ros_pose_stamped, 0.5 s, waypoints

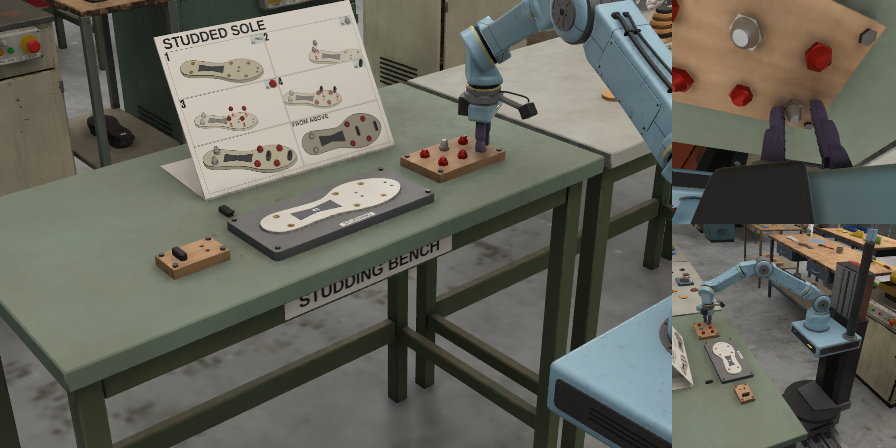R 688 -176 916, 0 0 -100, 49 -87 0, 25. Base. Camera -480 1065 1608, 71 -54 -45, -62 -79 -3
pose: {position: {x: 0.6877, y: -0.1762, z: 0.9156}, orientation: {x: 0.967, y: 0.256, z: 0.002, w: 0.001}}
gripper: {position: 0.0250}
base: {forward: 0.0000, left: 0.0000, turn_left: 0.000}

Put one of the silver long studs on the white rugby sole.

pose: {position: {x: 0.6893, y: -0.1774, z: 0.9116}, orientation: {x: 0.967, y: 0.256, z: -0.001, w: 0.003}}
gripper: {position: 0.0000}
base: {forward: 0.0000, left: 0.0002, turn_left: 0.000}
